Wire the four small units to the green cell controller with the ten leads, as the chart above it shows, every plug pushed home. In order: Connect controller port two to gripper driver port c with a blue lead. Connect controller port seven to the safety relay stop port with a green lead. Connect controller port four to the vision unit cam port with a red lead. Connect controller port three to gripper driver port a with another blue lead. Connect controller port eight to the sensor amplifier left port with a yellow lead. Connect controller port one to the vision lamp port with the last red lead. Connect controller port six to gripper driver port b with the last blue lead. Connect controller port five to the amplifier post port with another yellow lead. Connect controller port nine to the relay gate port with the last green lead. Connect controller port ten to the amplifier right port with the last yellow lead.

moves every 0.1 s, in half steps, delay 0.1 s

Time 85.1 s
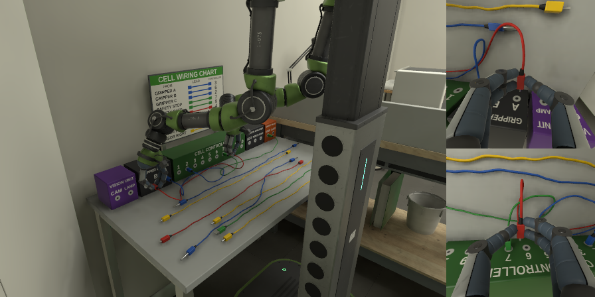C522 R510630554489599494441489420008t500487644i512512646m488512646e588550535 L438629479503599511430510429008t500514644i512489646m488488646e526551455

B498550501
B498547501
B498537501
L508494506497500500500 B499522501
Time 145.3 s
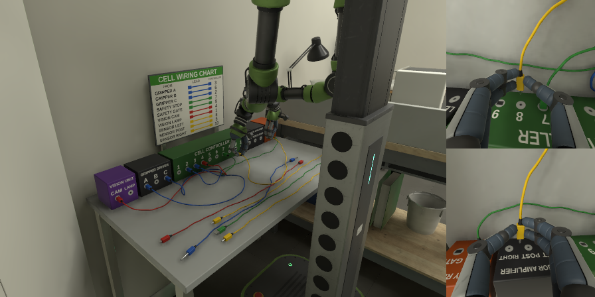C522 R563630608489599495440490420007t500487644i512511646m488511646e619551539 L520637569505599510424510436007t500513644i512489646m488487646e535546495

L483498514
L481498515501498501500
L481498515
L481498515
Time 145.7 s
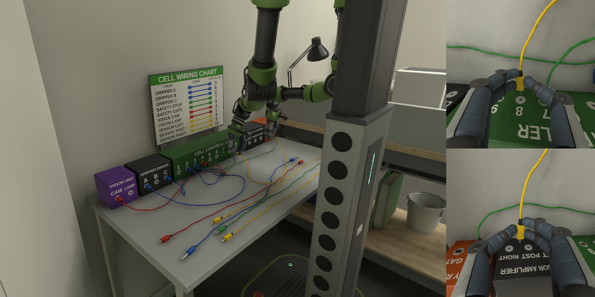C522 R563630608489599495440490420007t500487644i512511646m488511646e619551539 L517637572504599511424510436007t500513644i512489646m488487646e534545498

L483498517
L483498517
L483498514t500493498i500507497m500506498
L483498514t500489495i500510495m500510496
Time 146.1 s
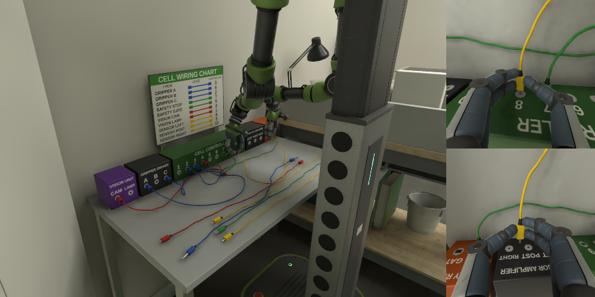C522 R563630608489599495440490420007t500487644i512511646m488511646e619551539 L514637574504599510425510435007t500512644i512489646m488487646e533544501

L480498517503500500500t500487495i500512495m500511496
L478500518t500486494i500513495m500512495
L478498521t500484493i500514494m500514494
L481498518t500484492i500516493m500515493
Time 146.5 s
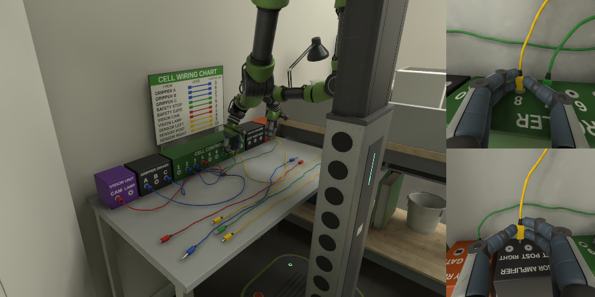C522 R563630608489599495440490420007t500487644i512511646m488511646e619551539 L512637576505599511424511435006t500511644i512489646m488487646e532543504

Li500515494m500515494
hold
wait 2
L494498506501500501500t500486494i500513495m500513495
L501498499t500496498i500505498m500505498
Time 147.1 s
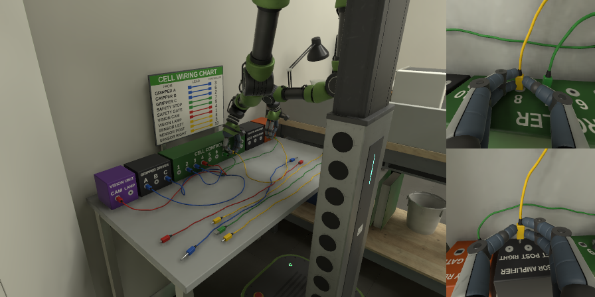C522 R563629607489599496440490420007t500487644i512511646m488511646e619551539 L512637576505599510424511436006t500511643i512488646m488487646e532542506

L503498497t500506501i500496500m500496500
L500500497500500500500t500509502i500492501m500493501
L500500497t500510502i500491501m500493501
L503496494t500506501i500493500
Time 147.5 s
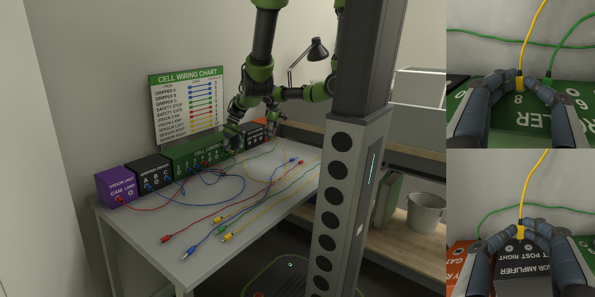C522 R563630608489599495440490420007t500487644i512511646m488511646e619551539 L512637577505599511424511436013t500515644i512485646m488484646e532543504

L513478485i500498500m500498500
L522462473500498500500
L518454452501488499500
R497498494 L507460432501478499500t500499500i500501500
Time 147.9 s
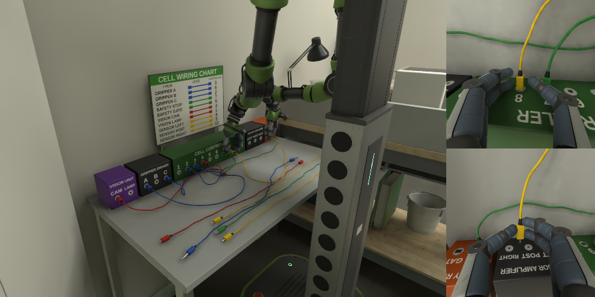C522 R563630608489599495440490420007t500487644i512511646m488511646e619551539 L513635575505599510424511436024t500521645i512480647m488480647e533544501

R482498484 L492474414500466500500
R465498470 L479484406500460500500
R443500452 L473492403500456500500
R430502442499500499500 L471494403500454500500
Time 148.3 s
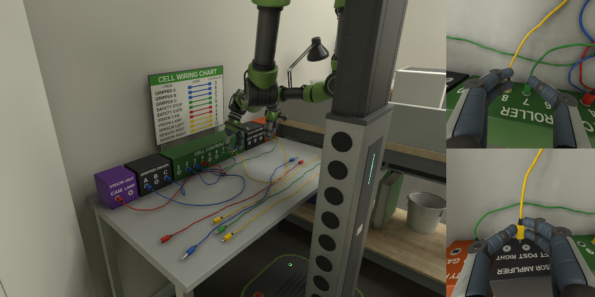C522 R561630606489599495440490420007t500487644i512511646m488511646e619551539 L513629564504599511435511425023t500520645i512480647m488480647e534548488

R429512446 L472496405500454500500
R438526457 L473496409499458499500
R458538474t500505499 L477498422499464499500
R473540490 L484498440500472500500
